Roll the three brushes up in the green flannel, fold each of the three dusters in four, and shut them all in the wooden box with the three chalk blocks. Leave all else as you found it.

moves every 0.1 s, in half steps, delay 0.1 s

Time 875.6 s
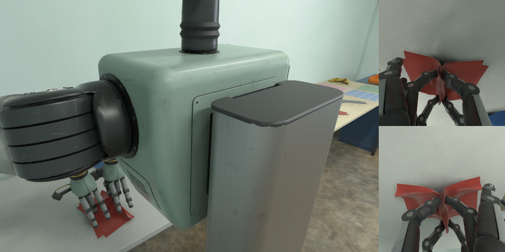C525 R431661439497599489569494428001t500490643i523586642m500509646r477588641e489543466 L414661423512599503432506573000t500506643i523418643m500488646r477418644e381560359

R508454496502500502500 L506454496502500504500
R510450496502502502500 L508450496r500501500
R512446496502502502500 L512446496i500502501
R514442496 L512442498500502502500r500501500e496452510
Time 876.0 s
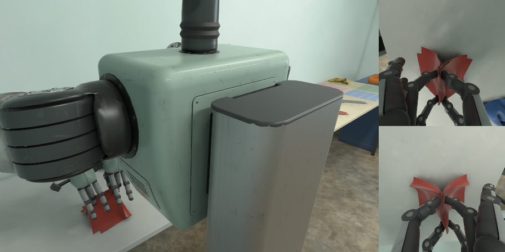C525 R432650439495599490569497427001t500490643i523587642m500509646r477587641e493534469 L416650422510599504431503573000t500506643i523421645m500488646r477420645e379554357

R516440496 L516440498r500502501e496440510
R518438496500502500500e518456506 L518436498500502500500e500434510
R520434496e520452506 L520434496e502426508
R520432496500502500500 L518434496500502500500e504428508
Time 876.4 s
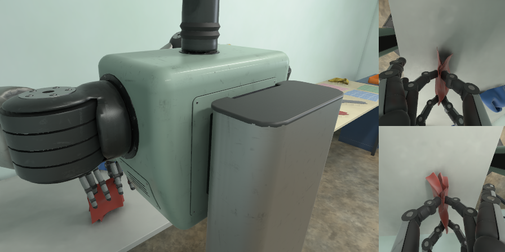C525 R435638438494599491568497427001t500490643i523587642m500509646r477587641e497527471 L418638422509599505432503573000t500506643i523422645m500488646r477422645e378544359

R522432496 L518432496e506442506
R522434496500502498500 L520432498498502500500e506440504
R520434496 L520434498e510440506
R520434496 L520434496500502500500e508452500
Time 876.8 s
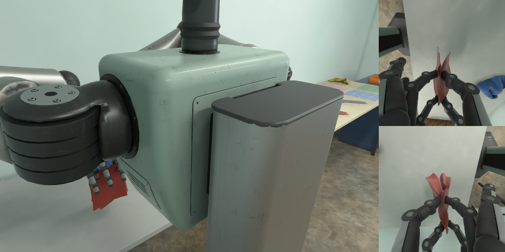C525 R440622437494599491567497426001t500490643i523587642m500509646r477587641e504515472 L423622422509599505433503574000t500506643i523422645m500488646r477423646e380526360

R520432496500502500500 L518432496500502500500e510448498
R520436496 L518436496500502500500e514442498
R516454496 L514452498e512456498
R508480498
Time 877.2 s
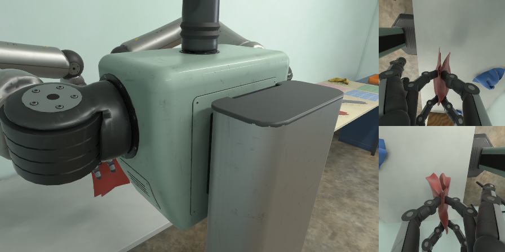C525 R443610436494599491566497425001t500490643i523587642m500509646r477587641e509508473 L426609421509599505434502575000t500506643i523422645m500488646r477423646e382517359

hold
hold
hold
hold
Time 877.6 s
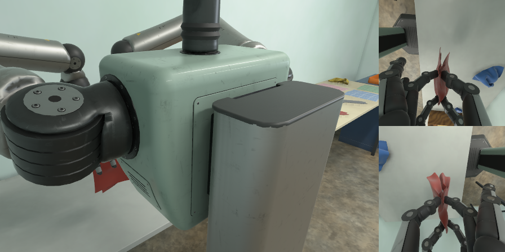C525 R443607436494599491566497425001t500490643i523587642m500509646r477587641e510507472 L427607421509599505434503575000t500506643i523422645m500488646r477423646e382515359

hold
R504498496 L504498496
R504500496
hold
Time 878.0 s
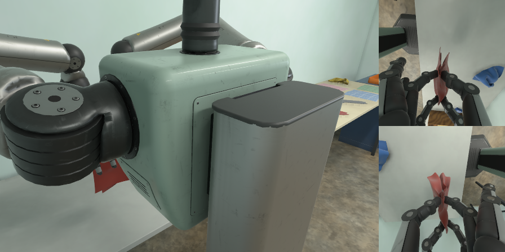C525 R444607436494599491566497425001t500490643i523587642m500509646r477587641e510507472 L427607421509599505434503575000t500506643i523422645m500488646r477423646e382515358

hold
hold
hold
hold
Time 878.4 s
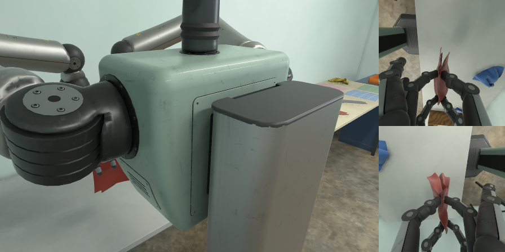C525 R444607436494599491566497425001t500490643i523587642m500509646r477587641e510507473 L427607421509599505434503575000t500506643i523422645m500488646r477423646e382515358

hold
hold
B500496500
B500491500
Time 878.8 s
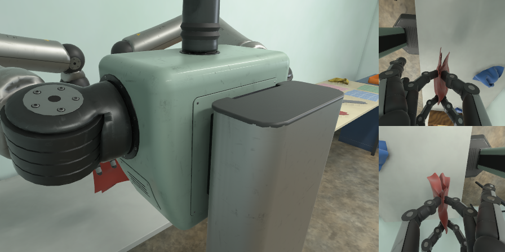C525 R444607436494599491566497425001t500490643i523587642m500509646r477587641e510507473 L427607421509599505434503575000t500506643i523422645m500488646r477423646e383515359

B500486500
B500481500
B500475499
B500471499
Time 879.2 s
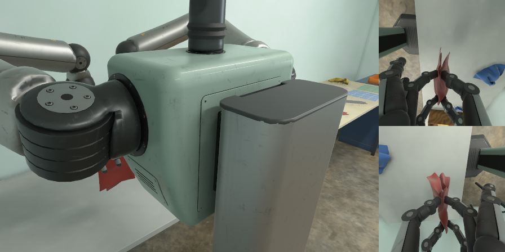C525 R448607439494599491566497425001t500490643i523587642m500509646r477587641e514507476 L431607424510599505434503575000t500506643i523422645m500488646r477423646e386515362

B500467500
B500462500
B501457499
B501453499
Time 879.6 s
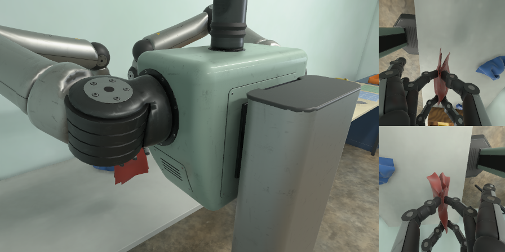C525 R460607450494599491566497425001t500490643i523587642m500509646r477587641e529507489 L443607435510599505434503575000t500506643i523422645m500488646r477423646e401515375

B500449500
B500445499
B500441499
B500439499
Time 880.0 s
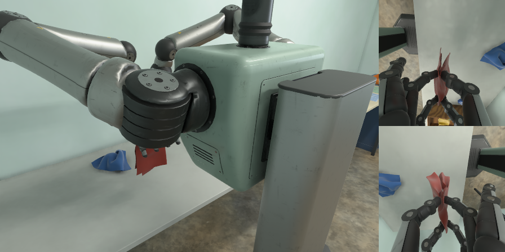C525 R475607464494599491566497425001t500490643i523587642m500509646r477587641e542507500 L458607449510599505434503575000t500506643i523422645m500488646r477423646e413515387

B500436499
B501433499
B501431499
B500430499
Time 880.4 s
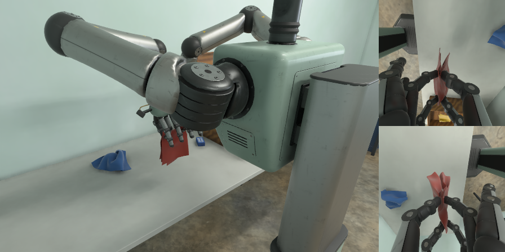C525 R499607484494599491566497425001t500490643i523587642m500509646r477587641e569507523 L482607470509599505435503576000t500506643i523422645m500488646r477423646e440515410

B500428499
B500427499
B501426499
R502498500 B501425499
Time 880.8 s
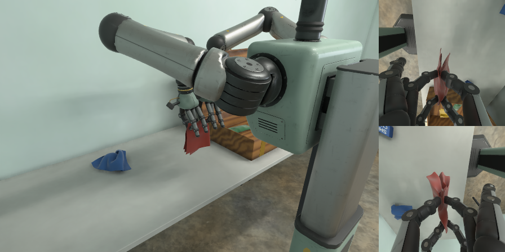C525 R520607503494599491565497424001t500490643i523587642m500509646r477587641e587507539 L503607488509599505435503576000t500506643i523422645m500488646r477423646e458515426

B500425499
B500425499
B500425499
B500427499
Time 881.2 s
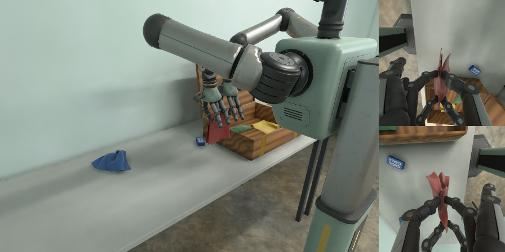C525 R545607525494599491565497424001t500490643i523587642m500509646r477587641e612507560 L528607510510599505435503576000t500506643i523422645m500488646r477423646e483515448

B500429499
B501430499
B501432500
B500434500
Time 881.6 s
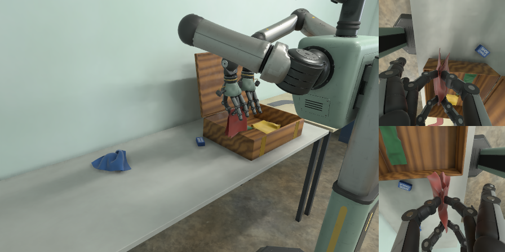C525 R570607545494599491565497424001t500490643i523587642m500509646r477587641e636507581 L552607530509599505435503576000t500506643i523422645m500488646r477423646e506515469

B500436499
B500440499
B501442499
B500446499
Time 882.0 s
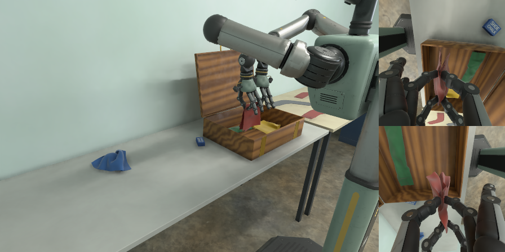C525 R591607563494599491565497424001t500490643i523587642m500509646r477587641e657507599 L574607549509599505435503576000t500506643i523422645m500488646r477423646e528515487

B500450499
B500454499
B501458500
B500463500
